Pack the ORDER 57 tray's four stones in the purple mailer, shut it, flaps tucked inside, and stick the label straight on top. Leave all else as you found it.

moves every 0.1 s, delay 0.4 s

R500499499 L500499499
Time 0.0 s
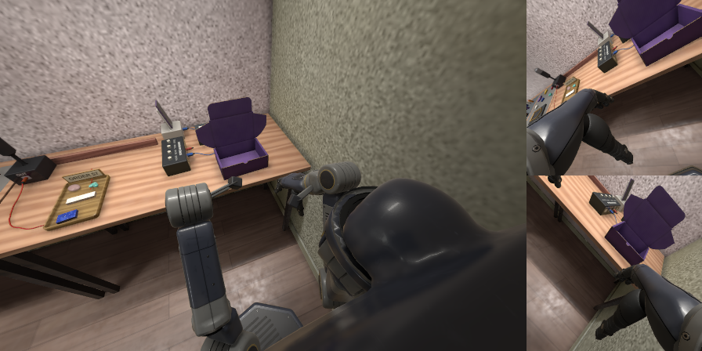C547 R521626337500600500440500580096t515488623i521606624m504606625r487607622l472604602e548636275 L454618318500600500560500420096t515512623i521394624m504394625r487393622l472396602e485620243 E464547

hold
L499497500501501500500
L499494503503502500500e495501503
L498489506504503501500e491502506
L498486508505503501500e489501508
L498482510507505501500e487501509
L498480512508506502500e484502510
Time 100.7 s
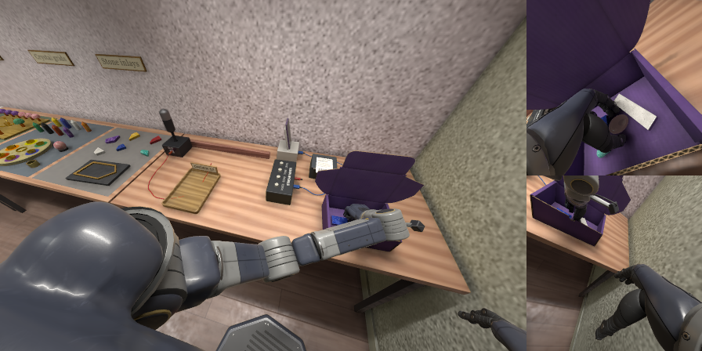C544 R606626254500600500549500587096t515488623i521606624m504606625r487607622l472604602e561637204 L587654339500600502489502401044t514483625i524425626m506424626r490459563l478460557e507616292 E530544

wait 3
Ri501500500r500492501l500499501
Ri502500500m501500500r500462496l502480507
Rm502500500r502437471l505448498
Ri502500500m502500500r502446450l507437471
Rr502473451l505458452
Rr501495473l502486464
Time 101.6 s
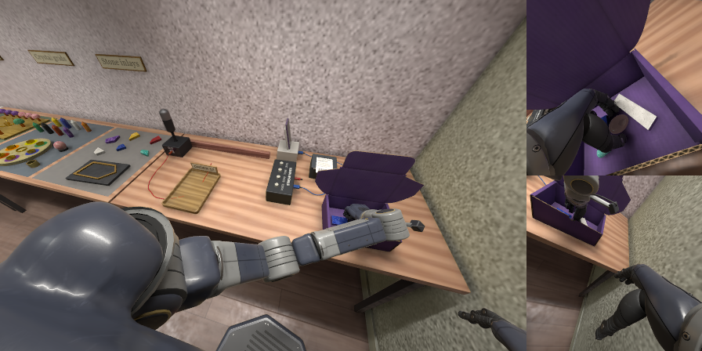C544 R606626254500600500549500587096t515488623i522605624m504606625r487601622l472603603e560637204 L587654339500600502489502401043t515483625i524424626m506425625r491459566l479461560e507616292 E530544

Rl500500482
Rr500501497l500501495
R501497507500499500500t500508501i500489501m500492500l501501496 L499493500
R505492522501498501500t500512501i500485501m500488500 L499481500
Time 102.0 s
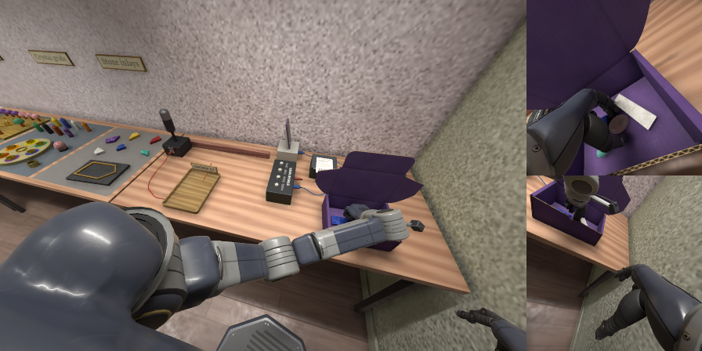C544 R606626254500600500549500587096t515488623i524605624m506606625r489540572l479537570e560637204 L587654339500600502489502401043t515483625i524424626m506425625r491459566l479461560e507616292 E530544

R509488535501496503500t500512501i500487500m500488500 L499469500
R512485543501495504500t500512500i500489500m500488500 L499463500e506490508
R513483547502495503500t500513500i500488500m500488500 L499459500
R512482548502496503500t500513500i500488500m500488500 L498457500
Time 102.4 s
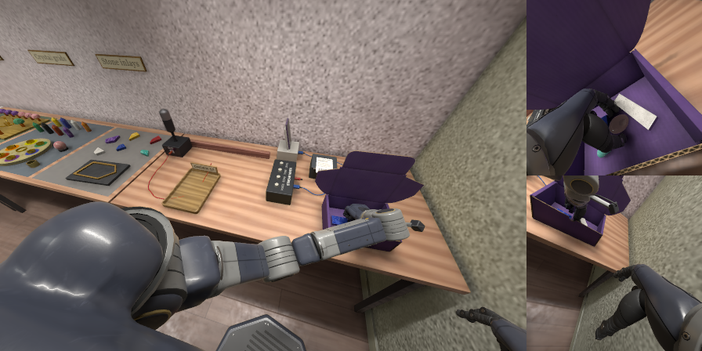C544 R607626256499600500548500588093t515492624i524599626m506602625r490540566l479539560e568636202 L587652339500600502489502401043t515483625i524424626m506425625r491459566l479461560e508615293 E530544

R511482548502496503500t500512500i500488500m500488500 L494456500499500499500t500494500i500506500m500505501
R512482548503495503500t500511500i500489500m500488500e537473526 L486458501499501496500m500505501
R512482548503495503500t500510500i500495500m500489500 L474465503498501492500t500494500m500505500
R512483547502495503500t500507500i500496500m500495500 L461475506497502488500t500495499i500502500m500502499r500500499l500500499
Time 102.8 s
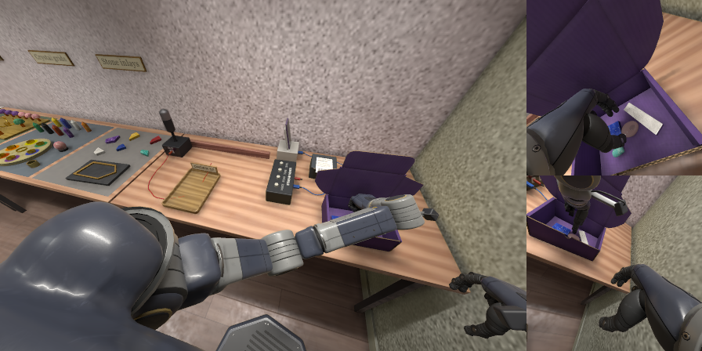C544 R611619276494600501542502591061t515508624i524582626m506586625r490541566l479539560e593625206 L587636339501600502489502401043t515483625i524424626m506425625r491459566l479461560e510610296 E530544

R512483548502495503500t500503500m500496500 L453481509497502485500t500498500r499500500l500500501
R513483548503495503500t500499500m500499500 L451483511497502484500m500501500l500500501
R513483547503495503500t500505499i499496499m500495499r500500499l500500499 L452483515497502484500t500501500
R514484547502495503500t500502500i500499500m500499500r500499500l500499500 L454483520497502485500
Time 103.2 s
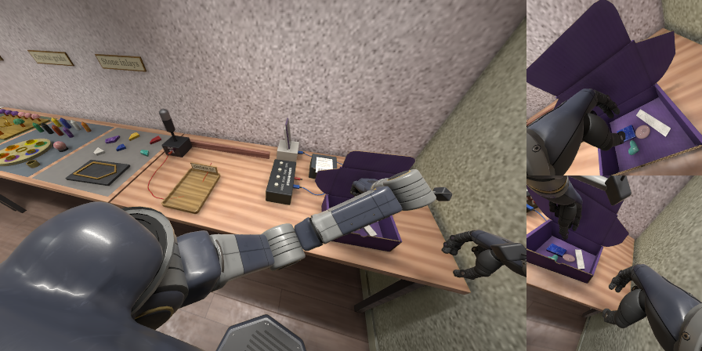C544 R617612297489599502535502594035t515521624i524571625m506572625r490541566l479539560e607613219 L579619340510600500488501401032t515477625i524430626m506430626r491459566l479461560e505614298 E530544

R514484547502496503500t500505499i500498499m500498499r500500499l500500499e508467535 L455483525497502485500
R514484547502496503500t500499500i500502500m500502500r500500501l500500501 L456484529497502485500l500500499
R513486546502496503500 L460486532497502485500
R511490544502496503500 L467490533498502487500
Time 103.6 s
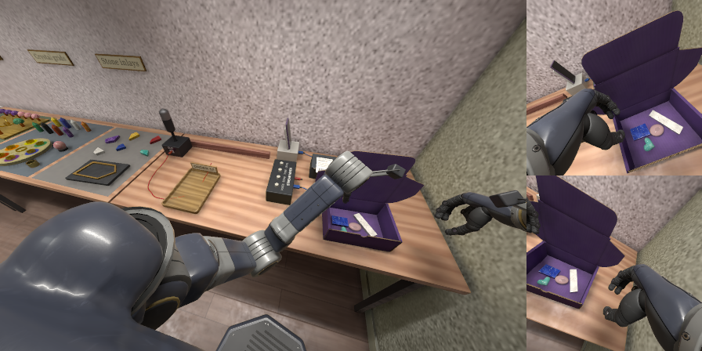C544 R622604318483598504527501596028t515524624i523568625m506568625r490540566l479539559e613601234 L560612345533594495485500401030t515476625i524430626m506431625r490459566l479461560e492624298 E530544

R508498538502497501500 L480496530499501491500
R505506529 L497503526499500496500
R503508517 L506505517
R502505506 L505502506
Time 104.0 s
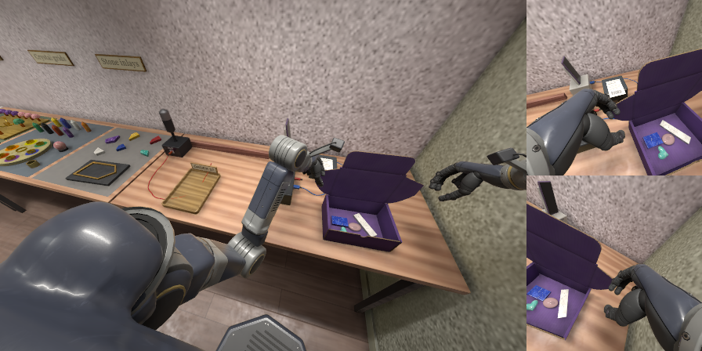C544 R628598339477597504521501598029t515525624i523569625m506569625r490540566l478539560e613586250 L543605358553584490482500402030t515476624i524431626m506431625r490459566l478461559e484626300 E530544

L501500500
R500500498500500500500
hold
hold
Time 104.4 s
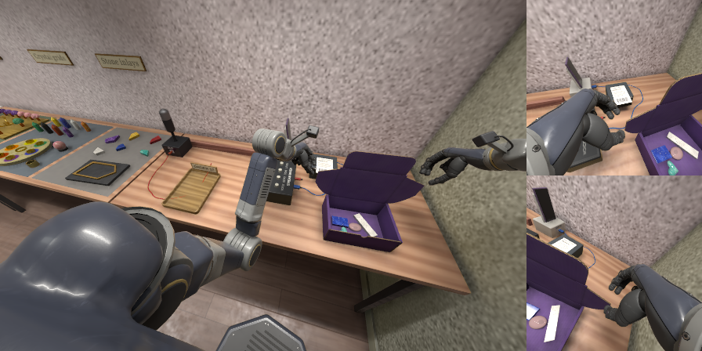C544 R629600351476597505519500598030t515525624i523569625m506570625r490540567l478539560e610581257 L541606367558581489481500402030t515476624i524431626m506431625r490460566l478461559e484625302 E530544

hold
hold
R499499498
R498498498 L499499498
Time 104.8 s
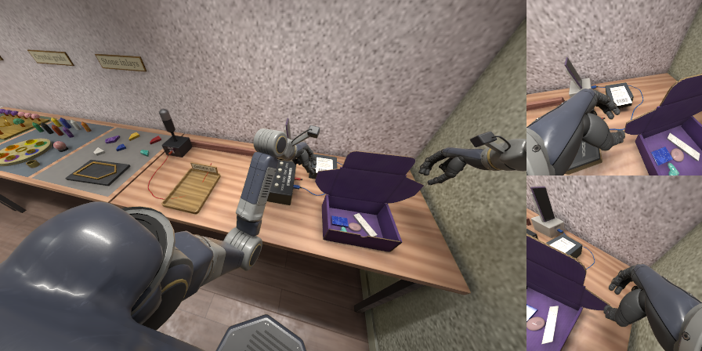C544 R630600351476597505519500598030t515525624i523569625m506570625r490540567l478539560e610581257 L541606368558581489482500402030t515476624i524431626m506431625r490460566l478461559e484625302 E530544

R498498498
hold
hold
R498507500500498500500 L505505499500501499500
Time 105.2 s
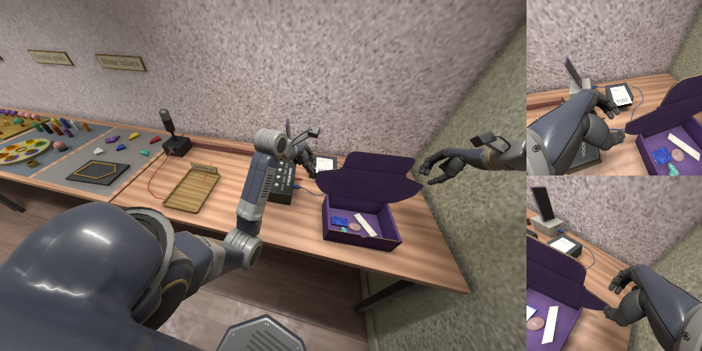C544 R629600351476597505519500598030t515525624i523569625m506570625r490540567l478539560e610581257 L541606367557581489482500402030t515476624i524431626m506431625r490460566l478461559e484625302 E530544

R497514501500497500500 L510512498500502499500
R496517501501498500500 L512516498
R495516500 L511516497
R494516499 L511516496501500500500
R495514499 L510514497
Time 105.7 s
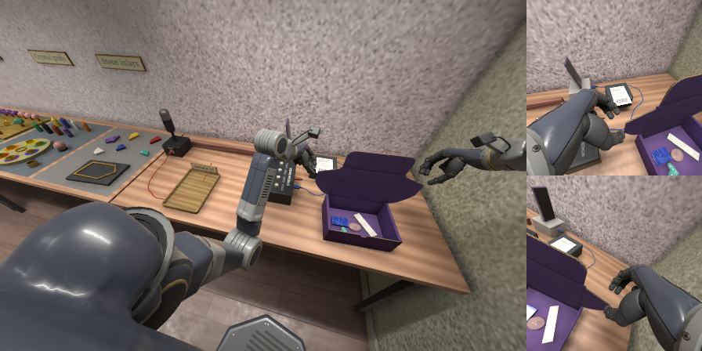C544 R629602351476597504517500599030t515525624i523569625m506570625r490540567l478539560e610583257 L543608367558581488481500402030t515476624i524431626m506431625r490460566l478461559e484626301 E530544

R497508500 L505508498
R498502500
R498500499
Rt500503500i500497500m500497500 Lt500495500i500505500m500504500
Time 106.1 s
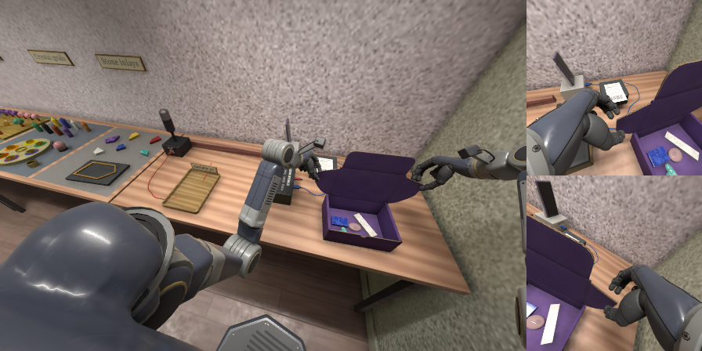C544 R627609351476597505516499599030t515525624i523569625m506570625r490540567l478539560e609588256 L548615366558581488480500402030t515476624i524431626m506431625r490460566l478461559e483628297 E530544

Rt500504500m500496500 Li500506500m500505500
Ri500496500m500496500 Lt500495500i500506500m500505500
Rt500503500i500496500m500496500 Lt500495500i500506500m500505500
Rt500503500m500496500 Lt500496500i500506500m500505500
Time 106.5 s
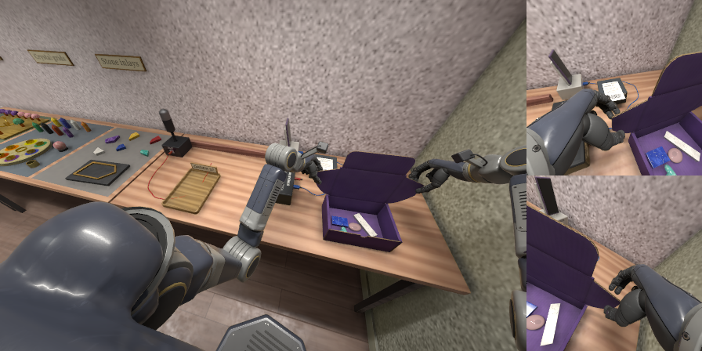C544 R627611351476597505516499599030t515525624i523569625m506570625r490540567l478539560e609589256 L549616366558581489480501402030t515476624i524431626m506431625r490460566l478461559e483628297 E530544

Ri500496500m500496500 Lt500496500i500506500m500505500
Rt500503500i500496500m500496500 Lt500495500i500506500m500505500
Rt500503500i500496500m500496500 Lt500495500i500506500m500505500
Rt500503500i500496500m500496500 Lt500495500i500507500m500505500
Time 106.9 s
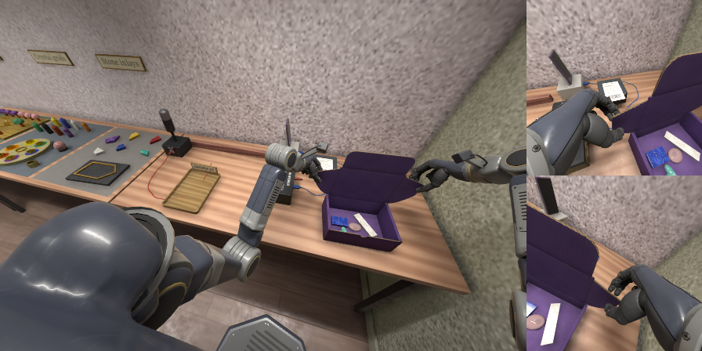C544 R627611351476597505516499599020t515529624i523564625m506564625r490540567l478539560e609589256 L549616366558581489480501402016t515469625i524438626m506438625r490460566l478461559e483628297 E530544

Rt500503500i500496500m500496500 Lt500495500m500505500
Rt500503500i500496500m500496500 Lt500495500i500503499m500505500
Rt500503500i500496500m500496500 L499500499t501488496i498508497m500505497r500500499
Rt500503500i500496500m500496500 Lt502476489i496513494m499509494r500500497l501500497
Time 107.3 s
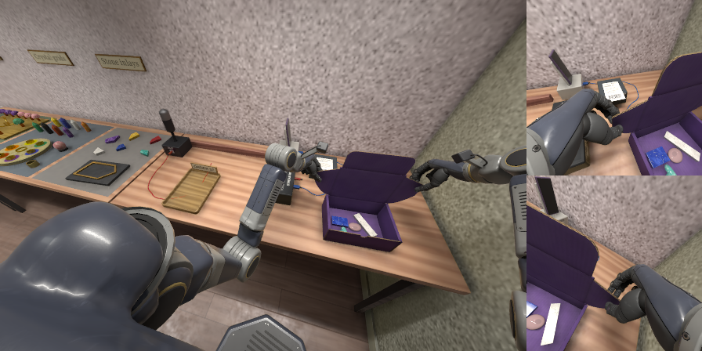C544 R627611351476597505516499599012t515532624i523560625m506559625r490540567l478539560e609589256 L549616366558581489480501402004t515464625i524446626m506444626r490460566l478461559e483628297 E530544

Rt500504500i500496500m500496500 Lt504466482i495516492m499513491
Rt499500500m500499500 Lm499511493r500500497
Rt500508497i499497498m500497498r500500499l501500499 Lt505465482i495517492m500512493r500500497l501499497
Rt502520492i498492496m499492495r500500497l501500497
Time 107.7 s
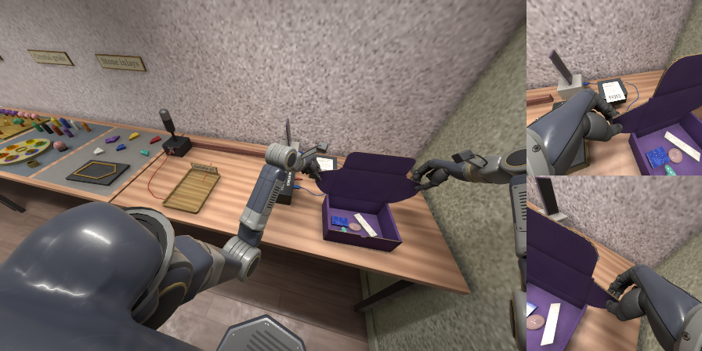C544 R627611351476597505516499599004t515536624i523555625m506555625r490540567l478539560e609589256 L549616366558581489480501402000t515463625i524450626m506448625r490460565l478461559e483628297 E530544

Rt504531485i497487493m499486492 Lr500500497
Rm499486492r500500497l501500497 Lt505466483r500499497l500500498
Ri496486494r500500497l501500497
Rm499486492 Lr500499497l500500498
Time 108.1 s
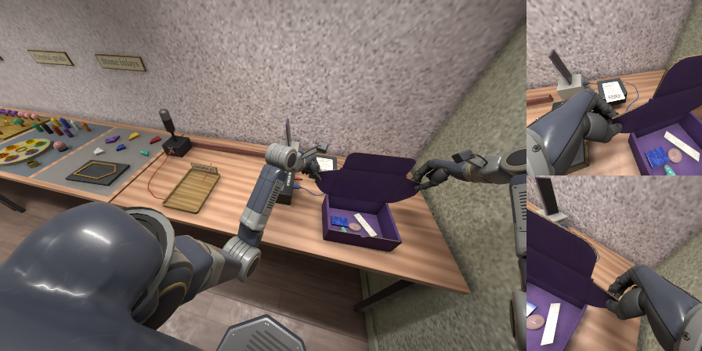C544 R627611351476597505516499599000t515538624i523552625m506552625r490540566l479539560e609589256 L549616366558581489480501402000t514462624i523450626m502450624r490460562l479460555e483628297 E530544

Ri497485493r500500497l500500498
Rr500500497l500500498
R499499499499501500500 L499500499500499500500t504466482r500499499l500499499
R497499496497507501500t502529485i493488494r500501497l500501498e503498498 L499500495499494500500
